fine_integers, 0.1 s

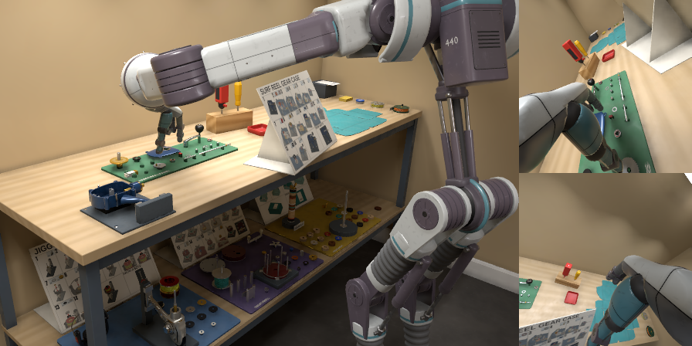R 597 67 567, 0 0 -100, 100 0 0, 119, tips 21 -14 152, 30 130 154, 6 130 155. L 578 571 75, 2 1 -100, -68 74 0, 75, tips 22 7 153, 21 -121 154, 8 -55 93. Base. Camera -923 989 584, 83 -42 -37, -44 -90 3
59692,6729,56695,22225,22188,32,11900,2132,-1359,15191,2994,12958,15361,575,13025,15452,57808,57051,7521,-11356,29098,68,7481,2155,727,15331,2119,-12121,15418,826,-5467,9339,0,0,0

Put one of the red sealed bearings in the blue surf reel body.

59718,6757,56669,22226,22189,26,11900,2124,-1353,15192,2996,12954,15362,572,13022,15453,57960,57415,7521,-9581,29806,-21,6125,2155,-273,15331,2119,-10921,15418,827,-5466,9328,-3,-2,-3
